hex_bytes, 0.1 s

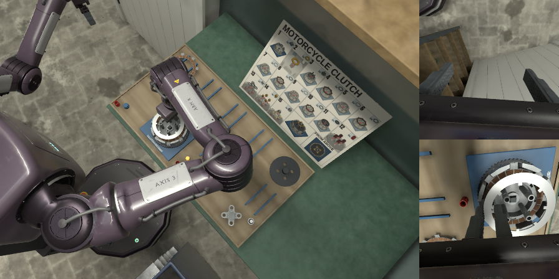R -95 959 341, 0 100 0, -74 0 -68, 15. L -428 929 730, 0 100 0, -39 0 92, 110. Base. Camera 1056, 1 97 26, 100 -1 0

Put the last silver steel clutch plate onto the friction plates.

8007FF842800800800FFF800800800800800800000800800800
